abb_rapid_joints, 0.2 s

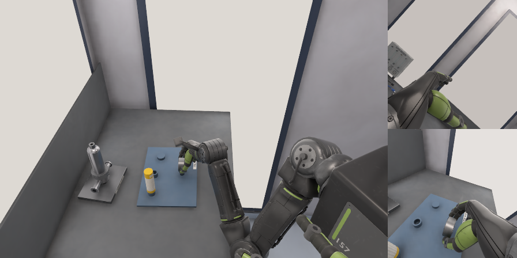R joints 32 -8 67 133 -39 -86 32, 249 -565 65, 38 -20 -90, -45 -89 1, 48, tips 15 15 124, 24 78 125, 6 78 125, -10 40 66, -21 39 60. L joints 75 20 -29 141 38 -81 125, 353 -22 503, 17 -98 -2, -96 -16 -23, 96, tips 15 12 123, 21 -106 124, 4 -106 125, -13 -107 122, -28 -104 102. Torso joints 462. Base. Camera 527 105 851, -33 -68 -65, -90 44 0
T_ROB_R: MoveAbsJ [32.0,-8.0,67.0,133.4,-38.7,-86.3,32.2], vmax, fine, tool0;
T_ROB_R: g_MoveTo 48.1;
T_ROB_R: Set_thumb [15.1,14.8,124.5];
T_ROB_R: Set_index [23.7,78.0,125.4];
T_ROB_R: Set_middle [6.4,77.8,125.3];
T_ROB_R: Set_ring [-9.9,40.2,66.5];
T_ROB_R: Set_little [-21.3,38.8,60.1];
T_ROB_L: MoveAbsJ [74.6,20.5,-29.2,140.8,38.3,-81.4,124.6], vmax, fine, tool0;
T_ROB_L: g_MoveTo 96.0;
T_ROB_L: Set_thumb [15.0,12.0,123.1];
T_ROB_L: Set_index [21.1,-105.7,124.2];
T_ROB_L: Set_middle [4.0,-106.2,125.3];
T_ROB_L: Set_ring [-12.6,-106.9,121.5];
T_ROB_L: Set_little [-28.2,-104.4,102.2];
Set_torso [461.6];
Set_base [0.0,0.0,0.0];

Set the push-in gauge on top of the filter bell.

T_ROB_R: g_MoveTo 31.6;
T_ROB_R: Set_thumb [15.0,18.0,124.4];
T_ROB_R: Set_index [23.7,74.5,125.3];
T_ROB_R: Set_middle [6.5,74.2,125.2];
T_ROB_R: Set_ring [-9.9,40.2,66.6];
T_ROB_R: Set_little [-21.1,38.8,60.2];
Set_base [0.0,-0.1,0.0];
